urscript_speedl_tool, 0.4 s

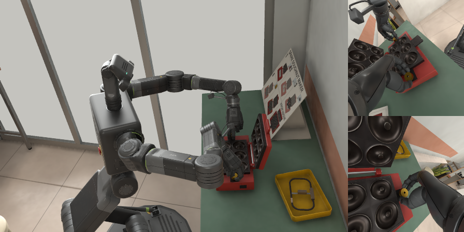R 97 1286 1163, 1 100 0, 66 -1 -75, 25, tips 15 26 124, 24 66 125, 6 66 125, -10 43 56, -22 42 51. L 113 1285 1419, 0 100 0, 7 0 100, 25, tips 15 -27 125, 24 -67 125, 6 -66 125, -10 -41 56, -22 -42 51. Base. Camera 1372, -8 62 78, 99 12 0

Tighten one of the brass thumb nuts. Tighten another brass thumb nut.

speedl(in_tool([-0.001, 0.000, -0.005, 0.03, 0.00, -1.68]), a=5) # right
rq_move(172) # right
set_thumb([0.000, -0.009, 0.000]) # right
set_index([0.000, 0.002, 0.000]) # right
set_middle([0.000, 0.009, 0.000]) # right
set_ring([0.000, 0.001, 0.007]) # right
set_little([-0.001, -0.005, 0.008]) # right
speedl(in_tool([0.001, -0.001, -0.005, 0.00, 0.00, -1.66]), a=5) # left
rq_move(165) # left
set_thumb([-0.001, 0.012, 0.000]) # left
set_index([0.000, -0.013, 0.000]) # left
set_middle([0.000, -0.010, 0.000]) # left
set_ring([0.000, 0.002, 0.014]) # left
set_little([-0.001, 0.006, 0.013]) # left
set_base([0.000, 0.000, 0.000])
